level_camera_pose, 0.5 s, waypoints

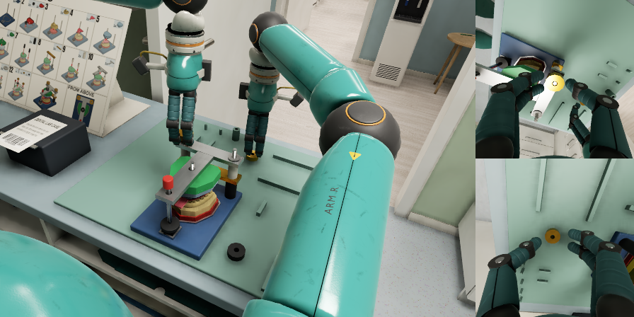R 75 410 615, 1 100 -4, -17 -4 -98, 41, tips 0 -30 146, 12 29 147, -12 28 147. L -67 331 520, 0 100 -3, 7 3 100, 33, tips 0 25 145, 12 -24 146, -12 -24 146. Base. Camera 467, 5 60 80, 100 -8 0
R519603404501600496483496402041t500500500i500500500m500500500 L483583380500600497507503600033t500500500i500500500m500500500 B500500500

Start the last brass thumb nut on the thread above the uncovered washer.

R519603404501600496483496401041i500501500 L483583380503600499417503556032t500500501
